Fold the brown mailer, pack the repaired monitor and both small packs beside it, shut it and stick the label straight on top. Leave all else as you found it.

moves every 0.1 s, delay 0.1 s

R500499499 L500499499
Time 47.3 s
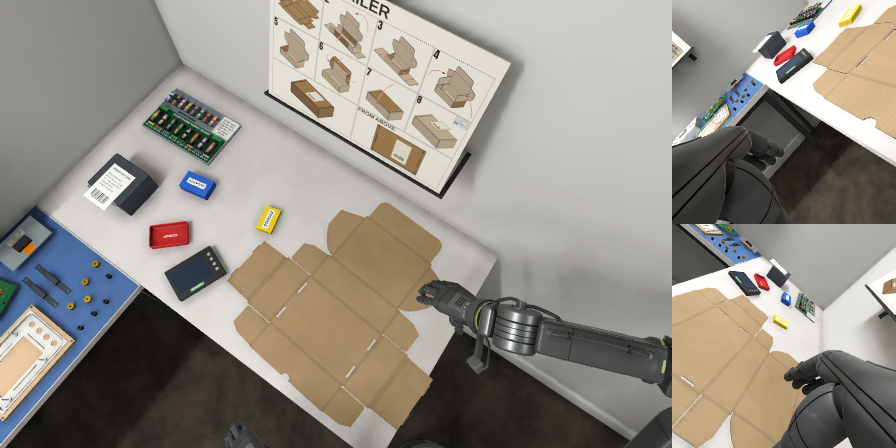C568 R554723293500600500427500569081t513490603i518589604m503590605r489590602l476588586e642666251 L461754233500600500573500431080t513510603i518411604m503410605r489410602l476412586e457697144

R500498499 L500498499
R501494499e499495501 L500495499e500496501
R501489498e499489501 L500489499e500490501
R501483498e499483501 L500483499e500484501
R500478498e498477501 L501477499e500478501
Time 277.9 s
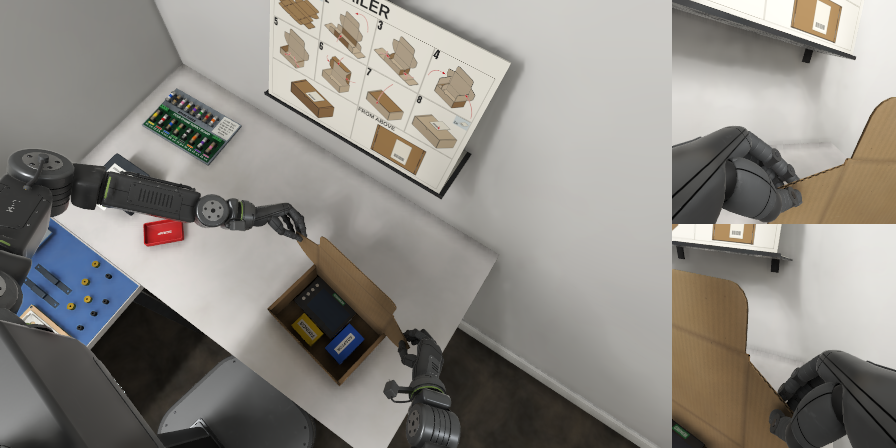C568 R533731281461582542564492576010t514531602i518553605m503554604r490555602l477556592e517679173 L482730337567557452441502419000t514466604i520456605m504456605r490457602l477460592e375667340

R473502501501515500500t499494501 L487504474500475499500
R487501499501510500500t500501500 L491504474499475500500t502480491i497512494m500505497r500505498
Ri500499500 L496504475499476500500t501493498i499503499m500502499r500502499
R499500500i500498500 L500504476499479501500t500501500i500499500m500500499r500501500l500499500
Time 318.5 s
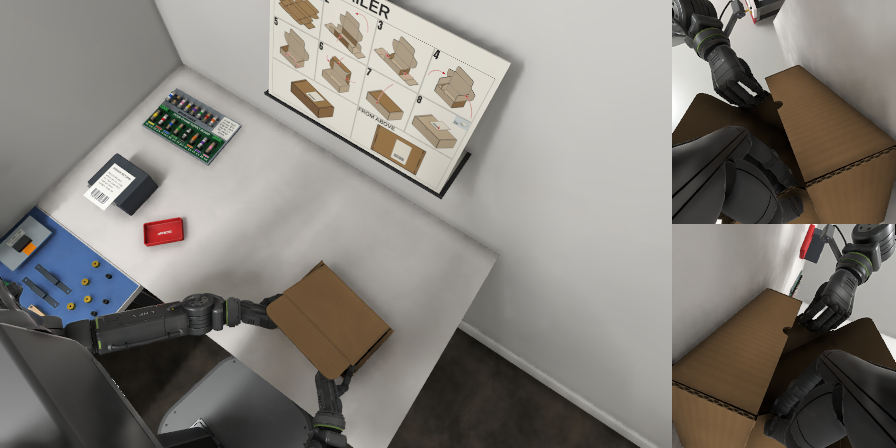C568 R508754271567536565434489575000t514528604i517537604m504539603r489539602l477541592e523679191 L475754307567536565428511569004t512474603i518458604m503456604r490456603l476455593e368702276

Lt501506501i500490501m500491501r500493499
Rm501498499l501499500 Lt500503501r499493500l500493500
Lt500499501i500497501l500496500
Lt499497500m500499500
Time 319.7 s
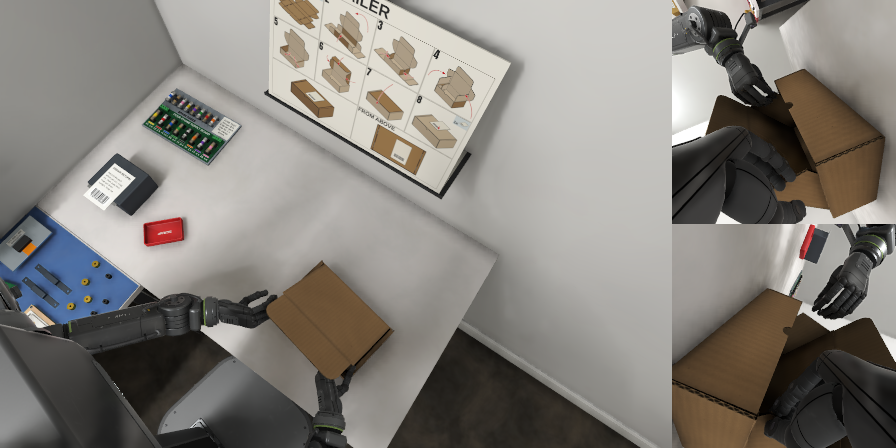C568 R508754271567536565434489575000t513528604i517537604m504539603r490540603l478540591e523679191 L460750310567535566427511568018t513476605i518446606m503446605r490445602l476443592e355696275

R499500500 L478457531488498515500t500513500i500486500m500487500r500490500l500487500
Rm500497499l499500500 L497443518483496521500t500517500i500483500m500483500r500485500l500486500
L511441507480495524500t500519500i500482500m500483500r500485501l500483497
L523452496479494527500t500518500i500485500m500482500r500482500l500485495e536449613
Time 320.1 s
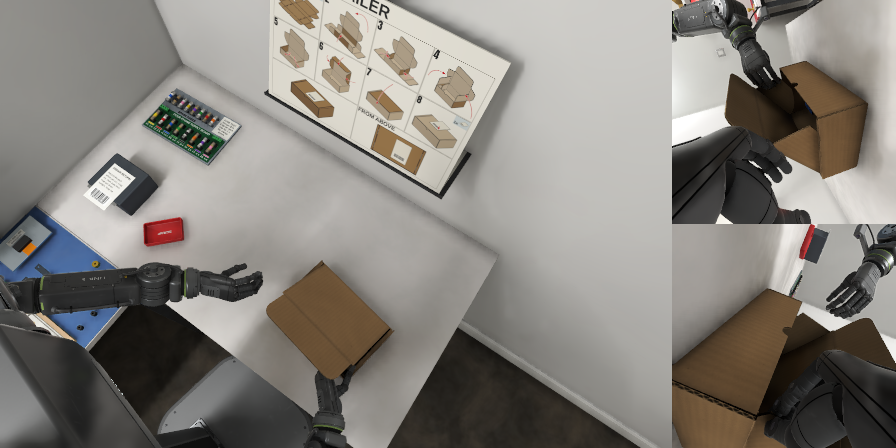C568 R508754271567536565434489575000t513528604i517537604m503539604r490539603l478541591e523679191 L455737320559553561425509565048t513490605i518430606m503430605r490432602l476428592e347680310

L533467487479494529500i500490500r500486500e557474579
L543480477479496529500i500494500r500491499l500495498
L551489469479498528500
L554497466479498528500t500501500
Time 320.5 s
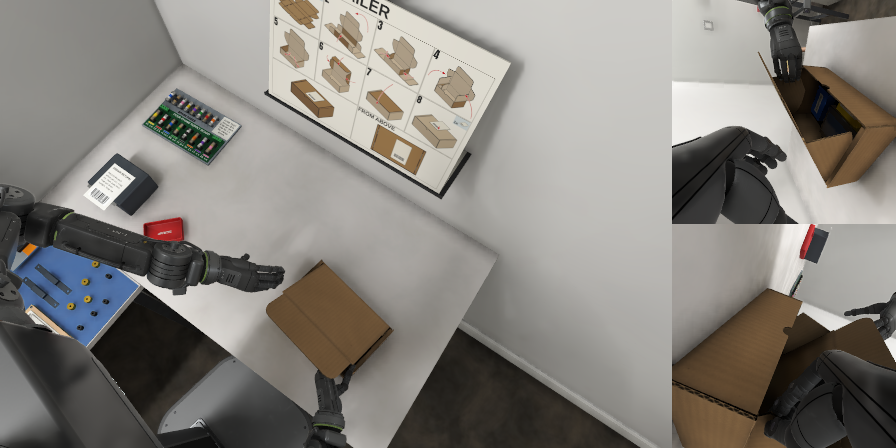C568 R508754271567536565434489575000t513528604i517537604m503539604r490540603l477541591e523679191 L466727316534580549418499558077t513505605i518416606m503415605r490415602l476415587e367677330

L555506466479498527500
L552517468479497527500
L545525473480497525500
L530523480485498518500
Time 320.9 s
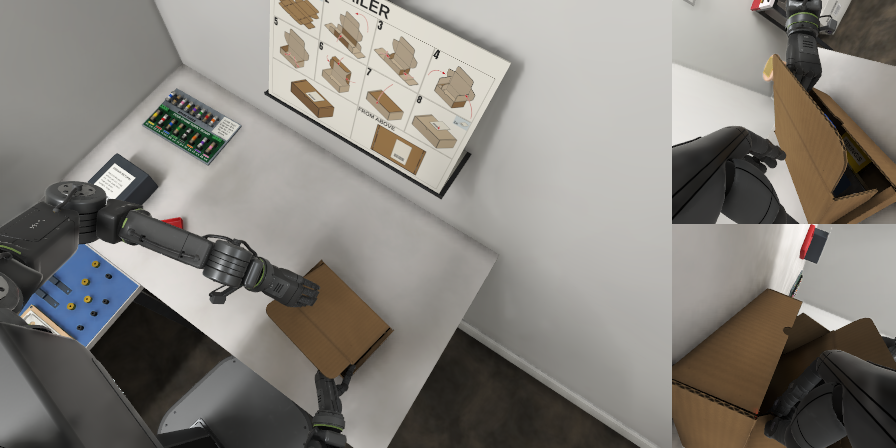C568 R508754271567536565434489575000t513528604i517537604m503539604r490540603l477541591e523679191 L483731305505595530419487556078t513506605i518415606m503415605r489415602l476416588e396684330

L514516487
L502510492
Rt503522491i498485491m501498498r500498499 L497508495
Rt501508498i499495498m500499500r500499500
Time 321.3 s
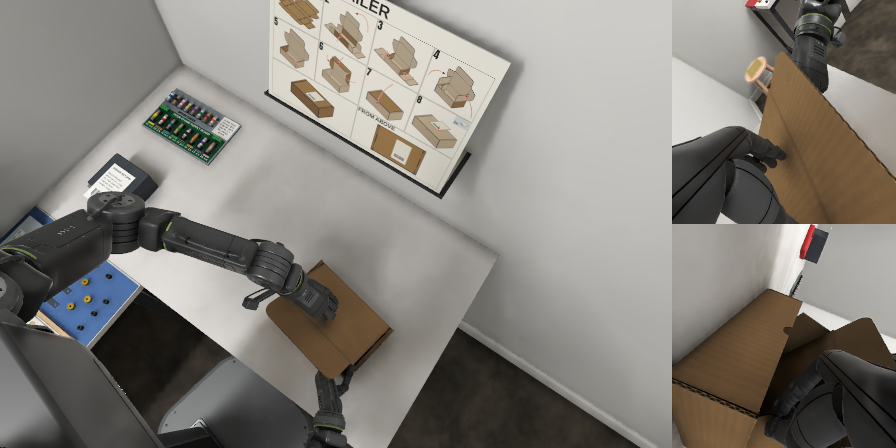C568 R508754271567536565434489575000t513528604i517537604m503539604r490540603l477541591e523679191 L488737300493598520420482557078t513506605i518415606m503415605r489415602l476416588e402685327

Rt500499500i500501500m500501500r500501500l500501500
Rt499499500r500502500l500502500 Li501500499
Rt499499500i500501501m500502500r500503500l500503500 Li501500499
Rt499499499i500503501m500503500r500503500l500503500 Li501500499
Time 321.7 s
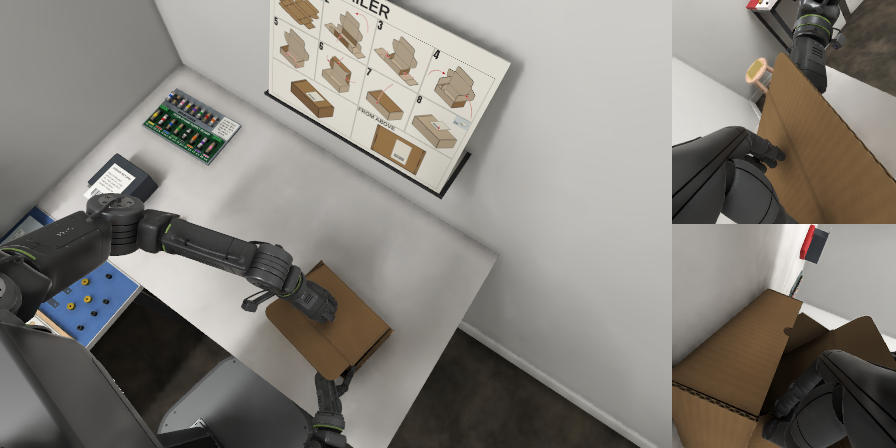C568 R508754271567536565434489575002t513524604i517537604m503540604r489541603l477542591e523679191 L488738300493598520420483557078t513506605i517416606m503415605r489415602l476416588e402686327

Rt499497499i500509501m499508500r501507500l499507500 Li501498498
Rt500493500i500516501m500511501r500510500l499510500 Li501496498
Rt500493500m500511501r500508499 Li501495497
Rr500507499l500507500 Li502494496
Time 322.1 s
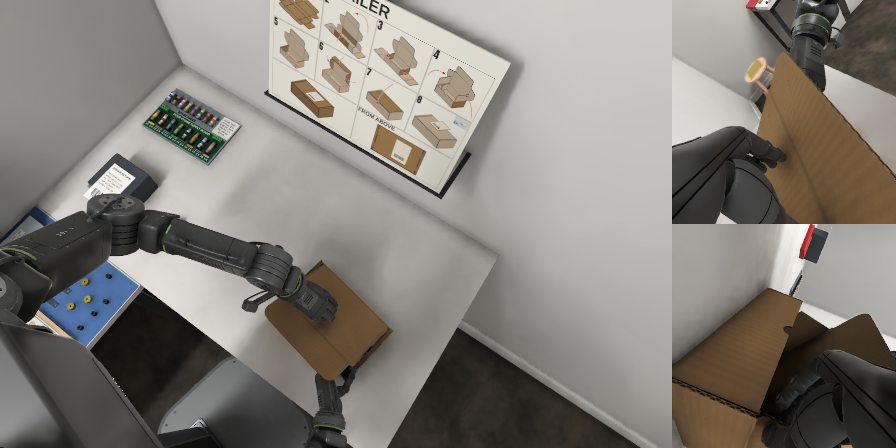C568 R508754271567536565434489575016t513520604i517548605m502549604r490549603l477550591e523679191 L487738300493598520420483557078t513506605i517417606m503415605r489415602l476416588e402686327

Rt500501500r500505500l500505500 Li502492496
Rt500504500i501501500 Li502494496
R498498498t500506500
R491492489501499499500t500505500 L499500499i500499500
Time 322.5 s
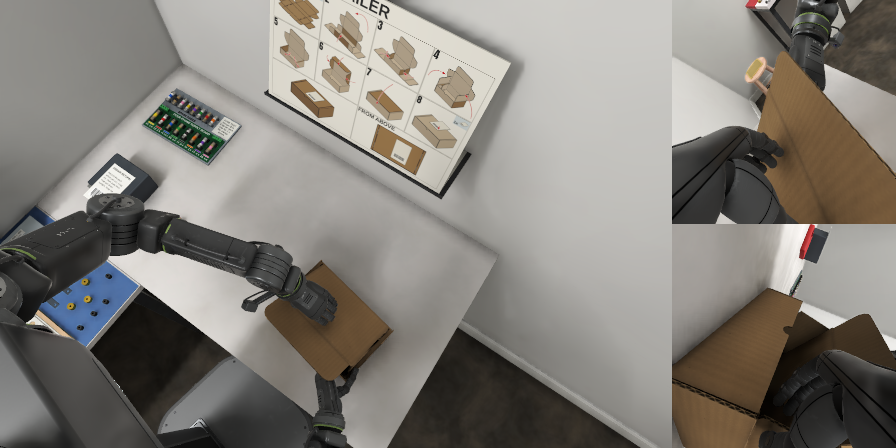C568 R508754271567536565434489575022t513520604i518554605m503554605r490555602l477557591e523679191 L487738300493598520420483557080t513506605i518410602m503415605r489415602l476416588e402686327

R486486479502499498500 Li500501501
R499487468t500503500 Li500504502
R518491460501499499500 Li500504502
R535494456 Li500505502
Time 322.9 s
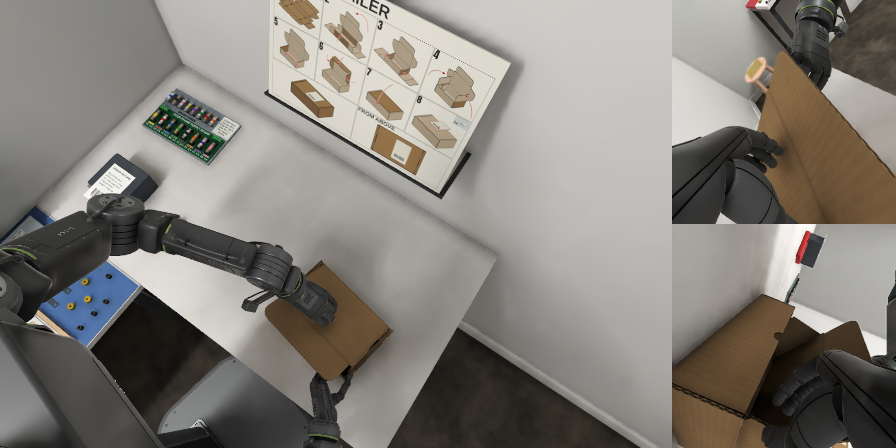C568 R507750264567534566434489574018t513524604i518554605m503554605r490555602l477557591e524676184 L487738300493598520420483557080t513506605i518410603m503415605r489415602l476416588e402686327

R540496457e511476476 Li500505502
R530498468e508482485 Li500506502
hold
R506499493 Li501505502
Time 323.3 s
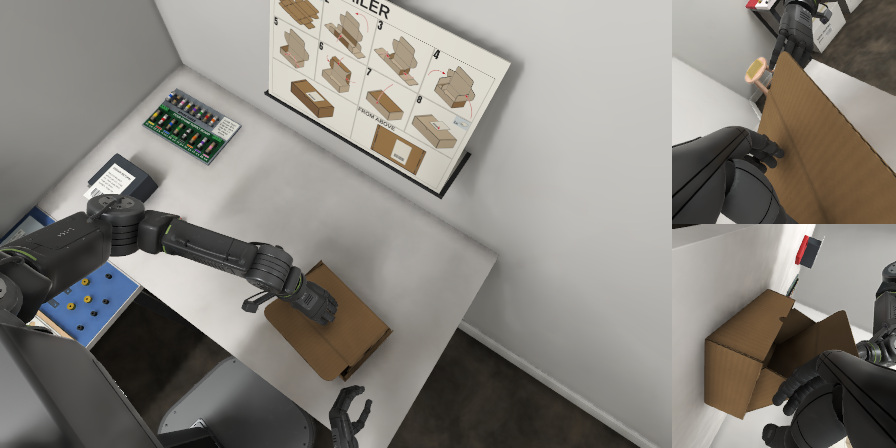C568 R518749252567534566433489573017t513524604i518554605m503554605r490555602l477557591e527669178 L488738299493598520420483557079t513506605i518414605m503415605r489415602l476416588e402686327

hold
hold
Li500503501
hold
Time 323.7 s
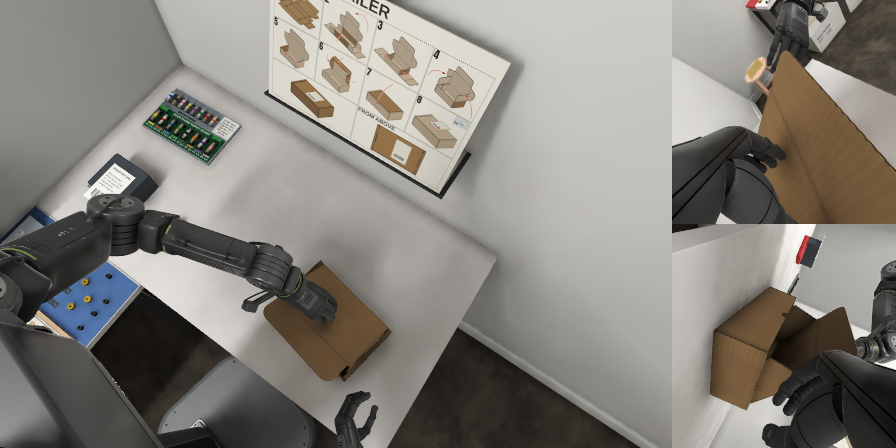C568 R519749251567534566433489573017t513524604i518554605m503554605r490555602l477557591e527669178 L487738300493598520420483557078t513506605i518416606m503415605r489415602l476416588e402686327

L497504500
L495511500500501500500
L493516499
L493516498
L494511497
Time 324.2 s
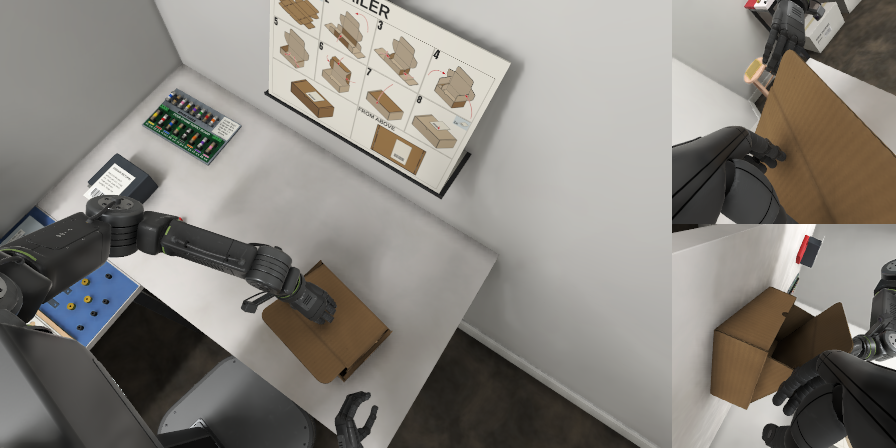C568 R519749251567534566433489573017t513524604i518554605m503554605r490555602l477557591e527669178 L486741300493598520420483558078t513506605i518416606m503415605r489415602l476416588e401687326

L496507498i500501500
L500497501
L504487505
L508478509i501501500
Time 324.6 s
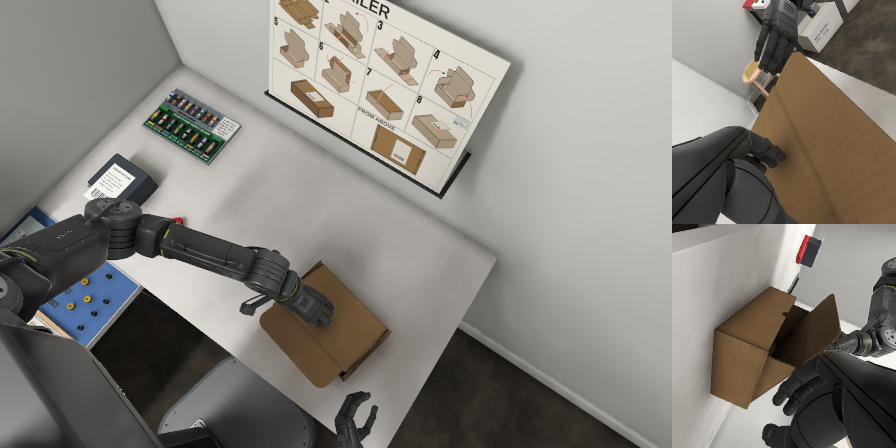C568 R519749251567534566433489573017t513524604i518554605m503554605r490555602l477557591e527669178 L486743299493598520420483558078t513506605i517416606m503415605r489415602l476416588e401687326

L511475512
L512475513
L512479512i500500499
L511483511i500499499
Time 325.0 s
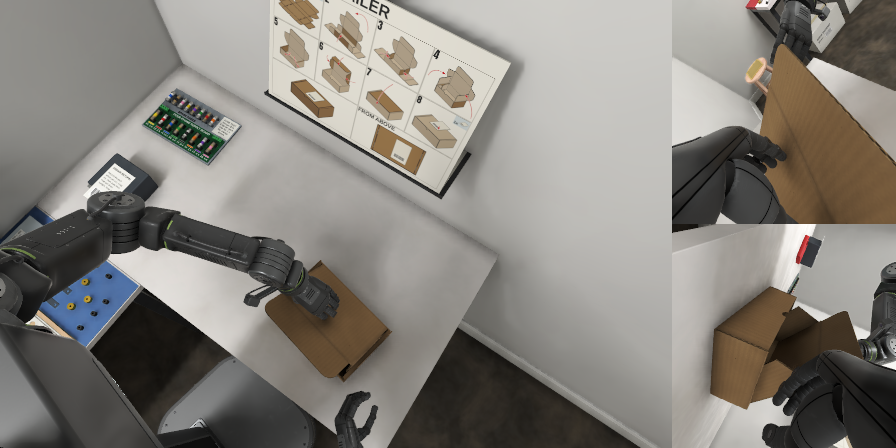C568 R519749251567534566433489573017t513524604i518554605m503554605r490555602l477557591e527669178 L489735303493598520420483558077t513506605i518417606m503415605r489415602l476416588e404684329

L508487509
L506491507i500498500
hold
hold
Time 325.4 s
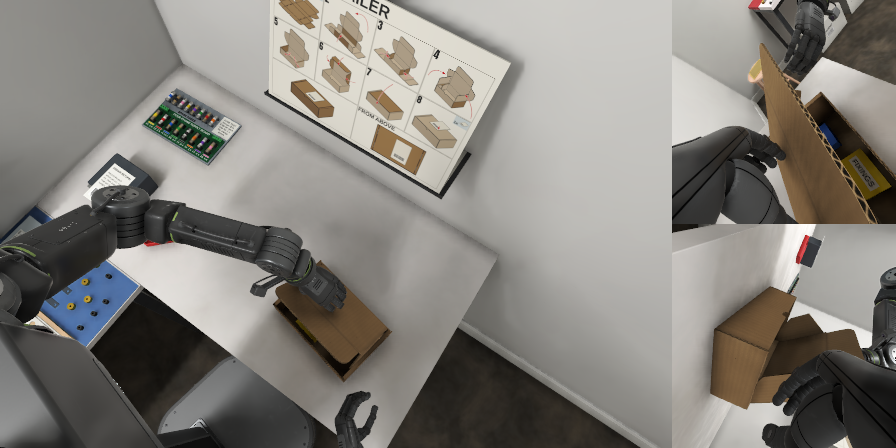C568 R519749251567534566433489573017t513524604i518554605m503554605r490555602l477557591e527669178 L493731306493598520420483558078t513506605i518415605m503415605r489415602l476416588e406682330

hold
L499499500
hold
R498494501501501502500t500502500i500497500m501498500r500496500l500497500 L503501502500501500500t500503499i500497500m500497500r500497500l500497498
R498475504504506509500t500504500i500496500m501496500r500494500l500495500 L519508510500502500500t500507498i500493498m500493499r500493499l500495497
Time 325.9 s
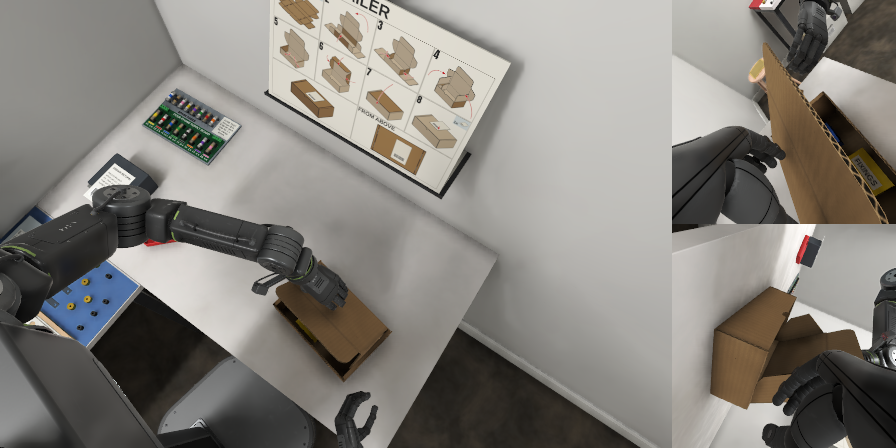C568 R519749251567534566433488573017t513524604i518554605m503554605r490555602l477556591e527669177 L493731306493598520420483558079t513507604i518414605m503415605r489414602l476415588e407682330

R497454507508511517500i500496500 L537518518500503500500l500495497
R495438509511515523500t500503500i500495500m500496500r500494500l500496500 L548528521500504500500l500496498
R491432510513517526500t500503500i500495500m500496500r500494500l500496500 L551538520500504500500t500502499
R480434512514517527500t500503500i500495500m500496500r500494500l500496500 L546547515500505499500
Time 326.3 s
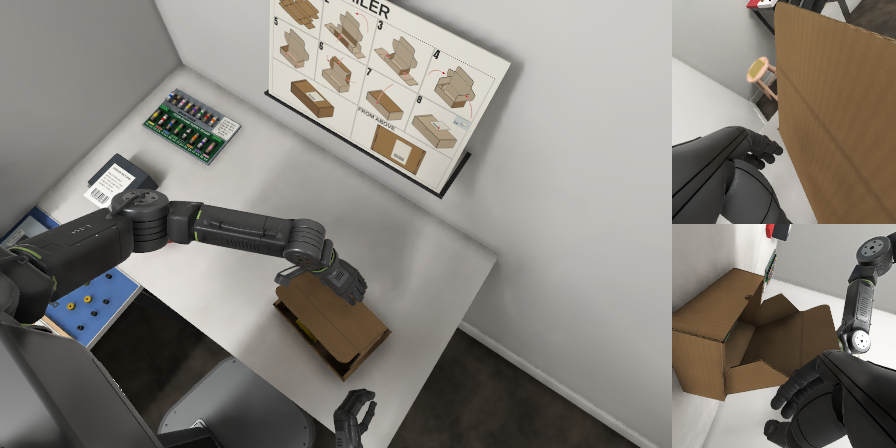C568 R518733253567543560449468580007t513528604i518548605m504549605r490547603l477551591e529662170 L507739312493598520423482561080t513513602i518408603m503409604r489408601l476410584e420681325

R468440514514517527500t500503500i500495500m500496500r500495499l500496500e500496494 L538554509501505499500
R455450518513517526500t500503500i500495500m500496500l500495500e495515505 L523561501501505499500
R448460524513517526500t499503501m500496501e486534512 L509560496501504499500
R446470533513517527500t499503500m500496500l500497500e474552518 L500544495
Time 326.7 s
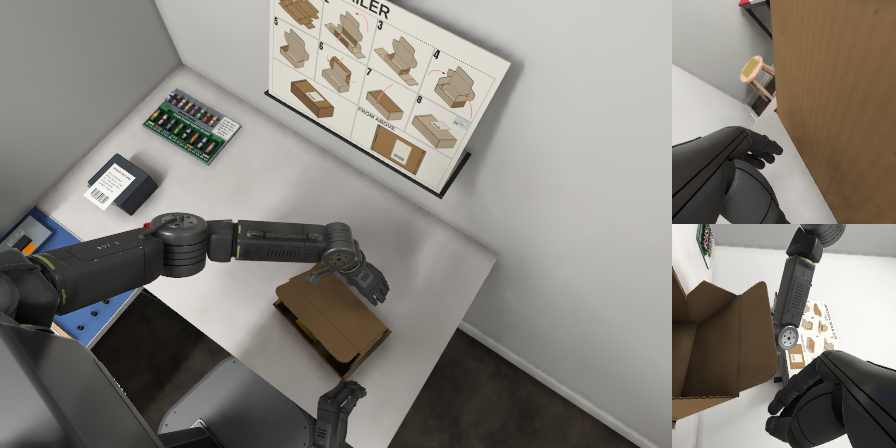C568 R506716259564554555478445580000t513532604i518543606m504544605r490542602l477545592e527664170 L517758314494598519426483565080t513513602i518408603m503408604r489408601l476410584e437681312

R449478542513517527500t500504500m500498500e462564524
R452485550513517527500t501505498i499497499m500498499e450570529
R459489550512516525500t502515494i499491496m500496498e444565530
R472493537509512518500t503525487i498485493m500493496e455545522
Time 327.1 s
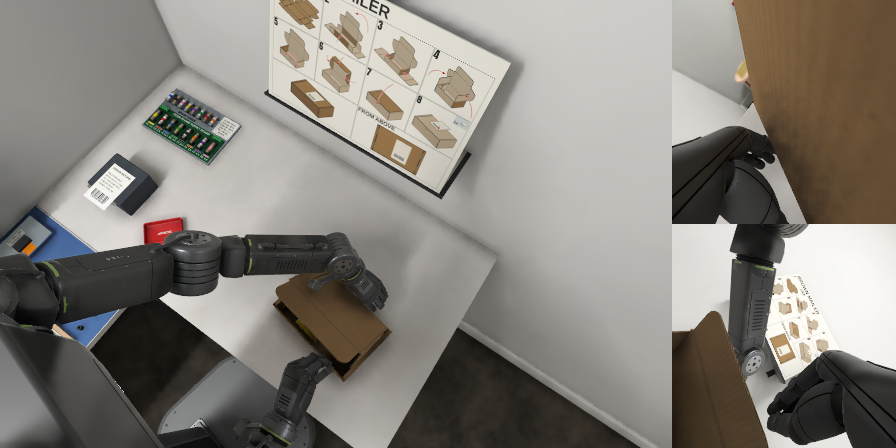C568 R490711274556565552512432572000t513535604i518542605m504541605r490542602l477544591e513685178 L517764313495598520427483566080t513513602i518408603m503408604r489408601l476410584e440681308

Rt502515494i499491496m500496498
Rt501504499i499496499m500499500
Rt501499500i499498499m501500500
L499500499
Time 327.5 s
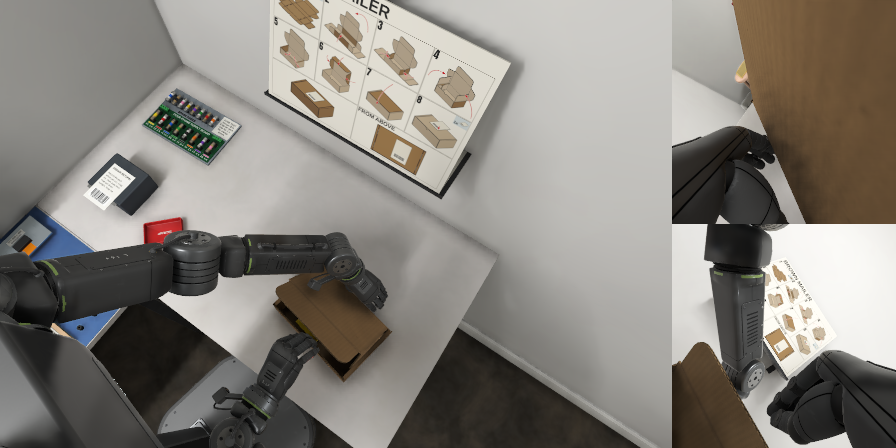C568 R487710278554567551522430568000t512536604i518542606m503541605r490542602l477544591e507691181 L517764313495598520427483566080t513513602i518408603m503408604r489408601l476410584e440681307

Ri500498499
hold
hold
hold
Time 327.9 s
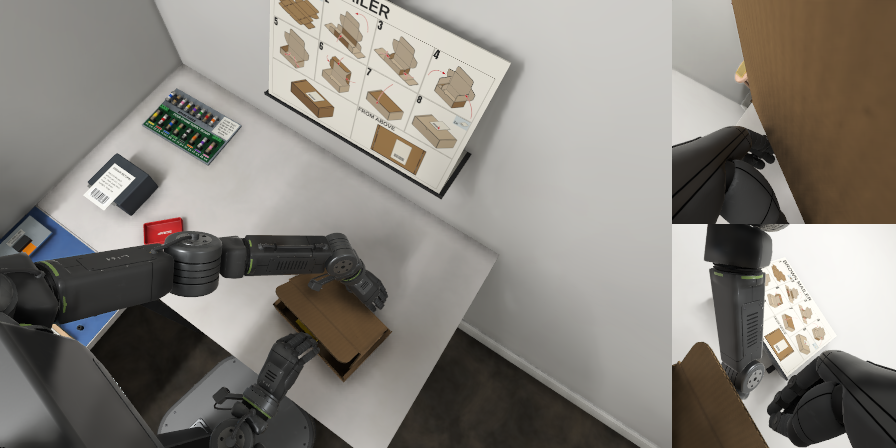C568 R487710279554567552522430568000t512535603i519543605m504541605r490542602l477544591e507691181 L517764313495598520427483566080t513513602i518408603m503408604r489408601l476410584e440681307

R502507503501500499500e496503498
R505514506501500498500e491505496
R506516507e489506495
R504513505501500499500e489505495
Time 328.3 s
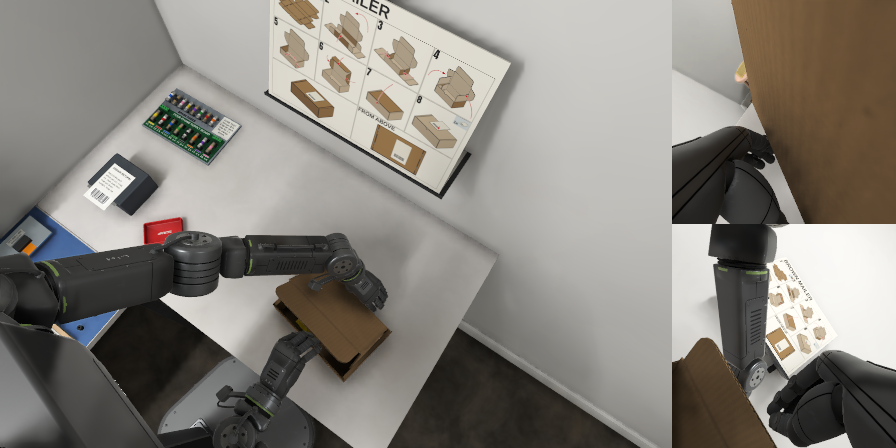C568 R488713280555566552521429568000t512535603i519543605m504541605r490542602l477544591e505692180 L517764313495598520427483566080t513513602i518408603m503408604r489408601l476410584e440681307

R499513500502500498500e486506492
R494514495504500496500e482507489
R491517492505500495500e478507488
R490520491506500494500e480507490
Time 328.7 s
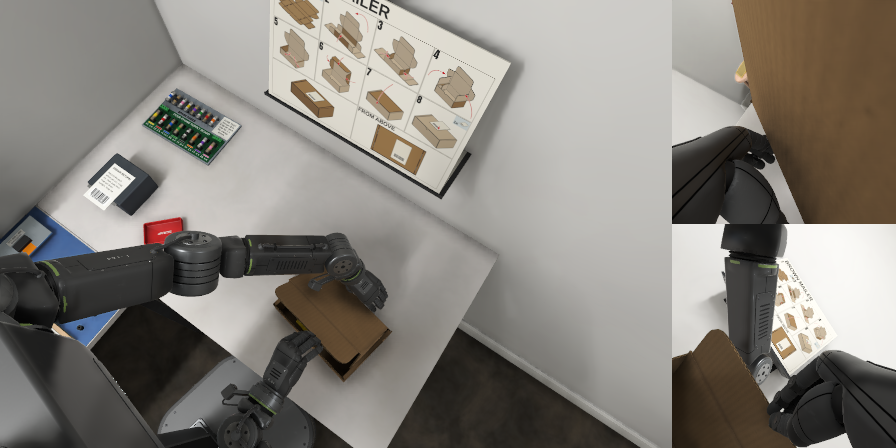C568 R488718279557562554518426565000t512535603i519543605m504541605r490542602l477544591e499694177 L517764313495598520427483566080t513513602i518408603m503408604r489408601l476410584e440681307

R490525491507500492500i499497500e479507493
R491530491508500491500e477509496
R493534493510500490500e475510500
R496536496510500490500e475511505 Li502501500
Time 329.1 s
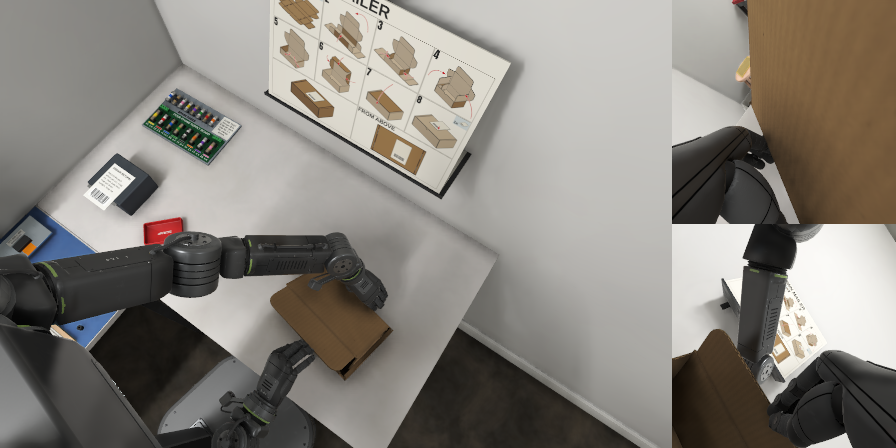C568 R484725276562551559511419558000t512535604i518541605m504541604r490542602l477544591e492697175 L517764313495598520426483565080t511513602i515408603m503408604r489408601l476410584e441680307

R499528499507500492500e482509507 Lt502500500
Lt504500500
Lt506501500
Lt506502500
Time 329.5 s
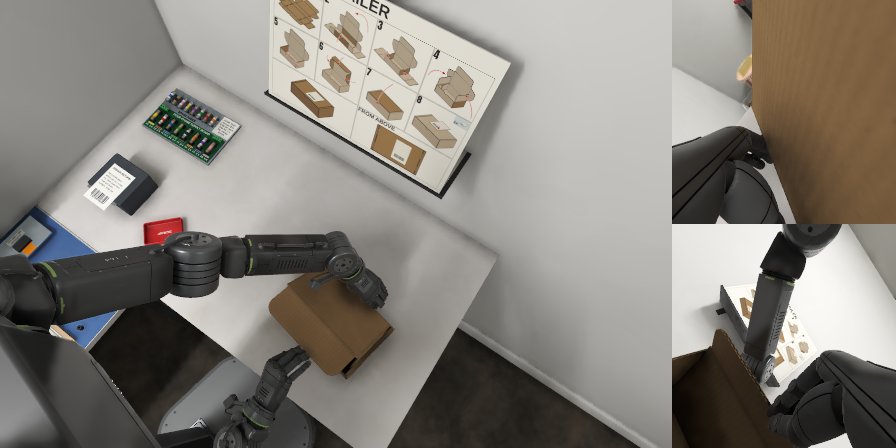C568 R483732276565543563505415553000t512534604i518541605m504540604r490542602l477544591e487699176 L517764313495598520426483565080t510512602i515409603m503408604r489408601l476410584e441680307

Rt501503499 Lt506502500i505499500
Li501499500
R497496499499500501500i501500500
R496479498495501505500t500499500i501504501m500503501r500503501l500503501 Lt501500500i499500500
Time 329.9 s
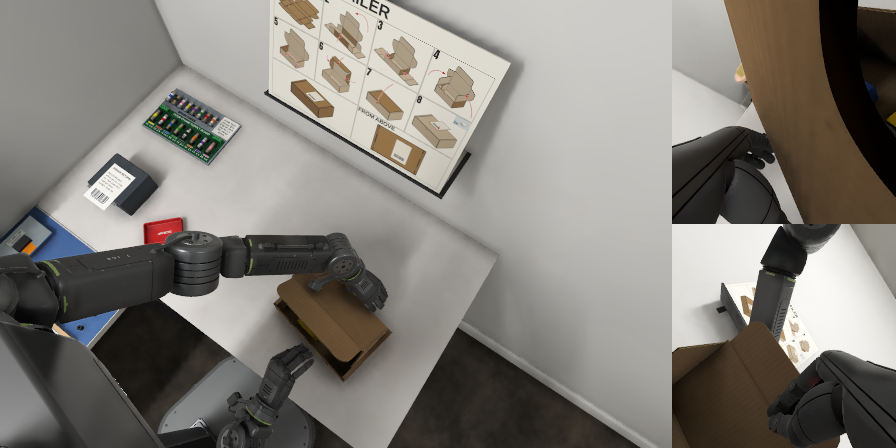C568 R484732276565543562506415553000t512534604i518541605m504541605r490542602l477544591e487699177 L517764313495598520427483566080t515514602i519408603m503408604r489408601l476410584e440681307

R497459500491501510500t500493500i501510501m500510501r500508501l500506500 Lt500499500
R504445506487501514500t500489501i500512501r500508500l500510500 Lt499499500
R510443513486501514500i500512501m500511500r500507499 Lt498499500
R510458512490500510500i499508500r500507500l500507500 Lt498500500
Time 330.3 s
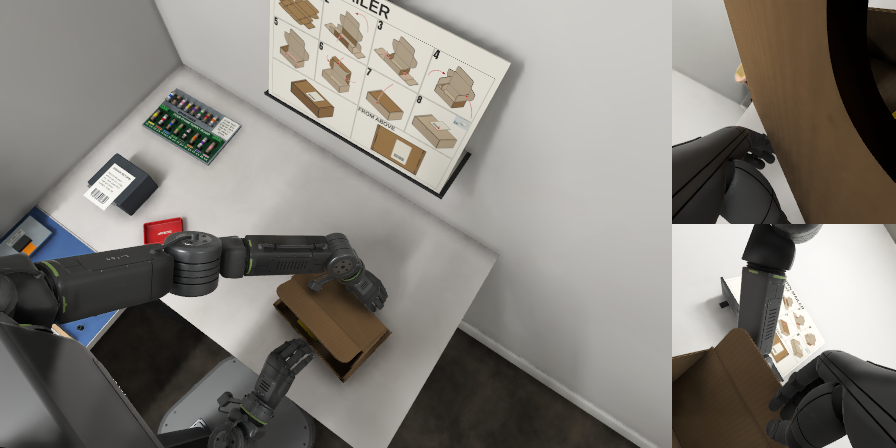C568 R485718277560559554518424563013t512526604i519552606m504551605r490550602l477553592e488697171 L517764313495598520427483566080t515513602i518408603m503408604r489408601l476410584e440681307

R505476508l500504500 Lt498500500
Ri499501499
Rt501500500i500499499
Ri500499499
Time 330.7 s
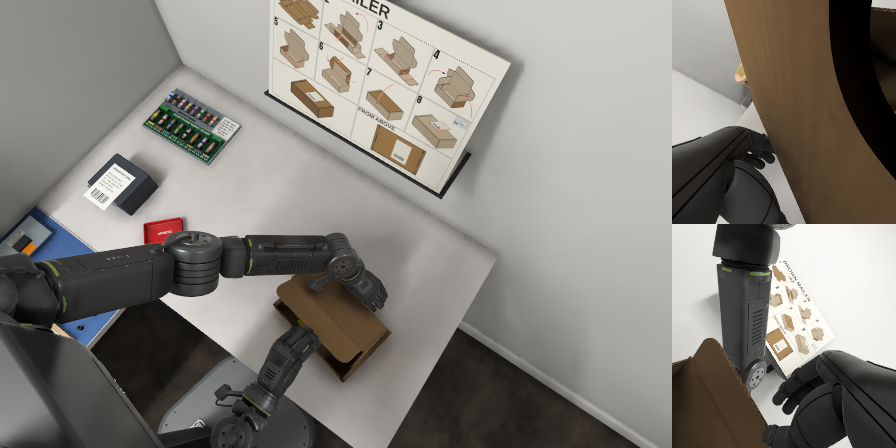C568 R487713279556564552521428566019t512523605i518555606m504555605r489555602l477557592e489697172 L517764313495598520427483566080t513513602i518408603m503408604r489408601l476410584e440681307

hold
R501503501t500502500i500499500m500499500r500499500l500499500
R506508505500499500500
R510511508t500502500r500498500l500498500e509500507
R511513510t501507498i500497499m500498499e509500509
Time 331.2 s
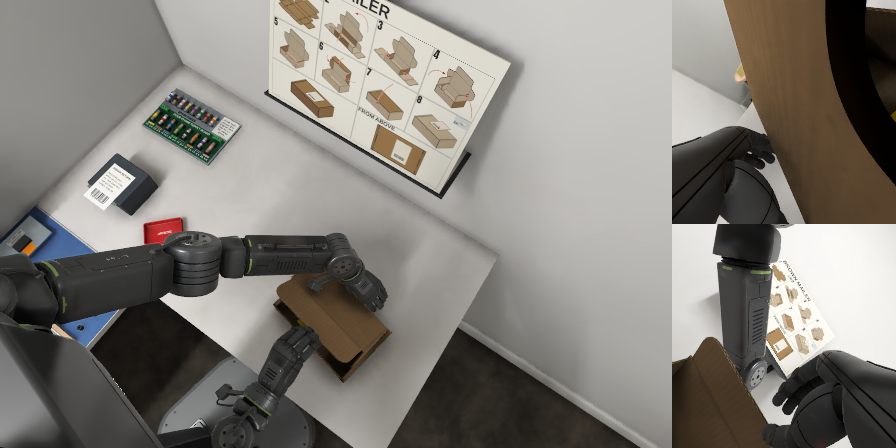C568 R488714280556564552520428566016t513525604i518554605m504554605r490554602l477556592e490697173 L517764313495598520427483566080t513513602i518408603m503408604r489408601l476410584e440681307

R509511508t500505500i500495500m500495500r500495500l500495500
R505507505r500495500l500495500
Ri500496501m500496501r500494500l500495500
Rt500503500i500495500m500495500r500494500l500495500
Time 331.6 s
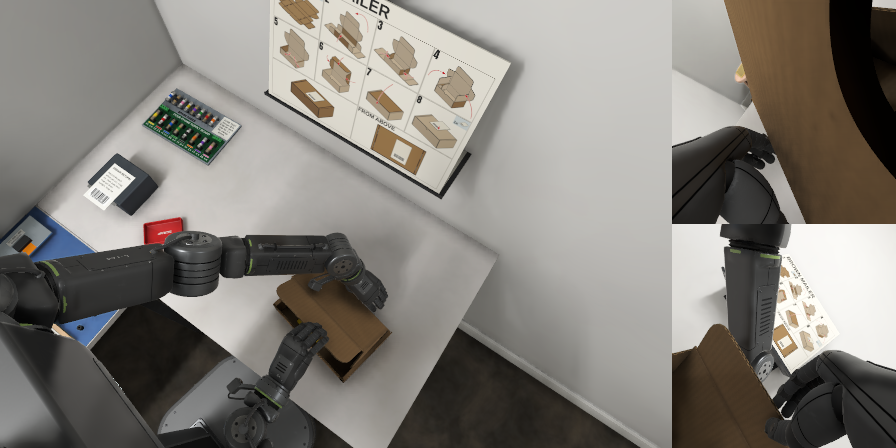C568 R491717283556564553520428566007t513530604i518549605m504550605r489550602l477551592e492697174 L517764313495598520427483566080t513513602i518408603m503408604r489408601l476410584e440681307

Rt500504500i500494500m500495500r500494500l500495500
Rt500504500i500493499m500494499r500495500l500495500
Rt500502499i500497498m500500499r500495500l500495500
Rt500507497i499495497m500500499
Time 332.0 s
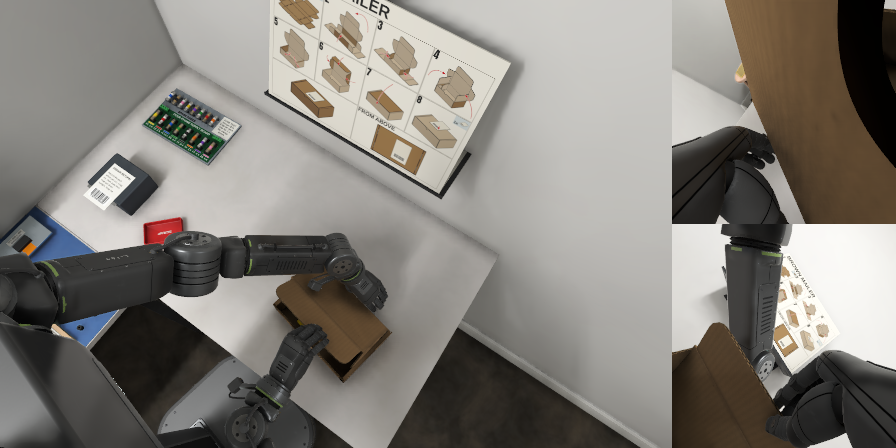C568 R491717283556564553520428566001t513531605i518546606m504544605r489543603l477545592e492697175 L517764313495598520427483566080t513513602i518408603m503408604r489408601l476410584e440681307

Rt501512495i499493497m500499499
Rt501513495i499492497
Ri499491497l500499500
Ri499490496
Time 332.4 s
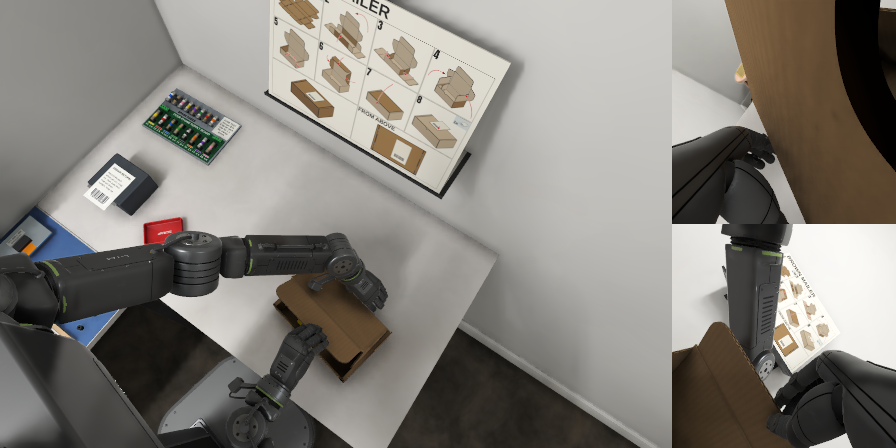C568 R491718283556564553520428566000t513534604i517547606m504544604r489540603l477542592e492697175 L517764313495598520427483566080t513513602i518408603m503408604r489408601l476410584e440681307

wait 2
R498503499502500498500
R496509497506500494500
R493516494510500490500
R491522493512500488500
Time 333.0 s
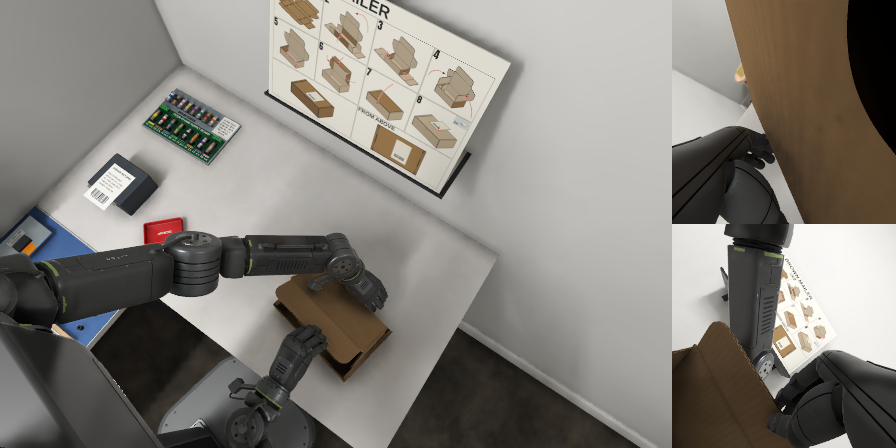C568 R491719282559559556517424563000t513534604i517546606m504543604r489540603l477542592e491697174 L517764313495598520427483566080t513513602i518408603m503408604r489408601l476410584e440681307

R491526493512500487500
R492529494512500487500t500509497m500498499
R494530496510499489500
R496528498509499491500e487508514
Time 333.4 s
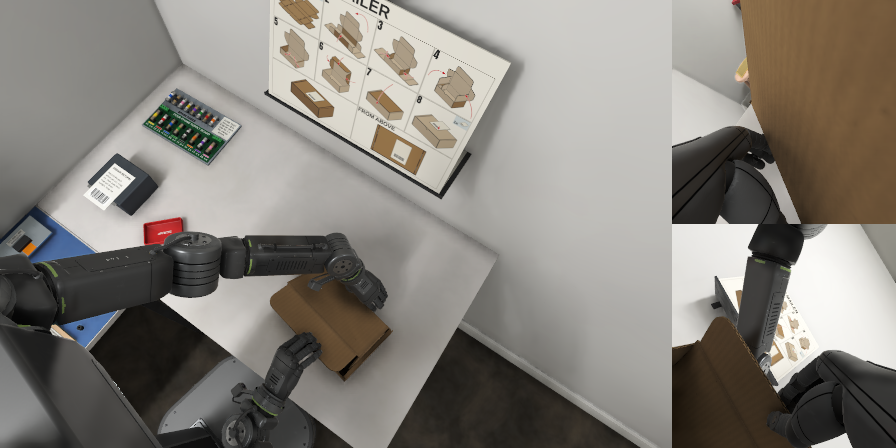C568 R488727280566542562505415552000t514535603i517547606m504543604r489540603l477542592e488699177 L517764313495598520427483566080t512513602i517408603m503408604r489408601l476410584e441681307

R498523499506499493500e487507511 Lt501500500
Re490505507 L499499499
Rt498509497
Li502500500
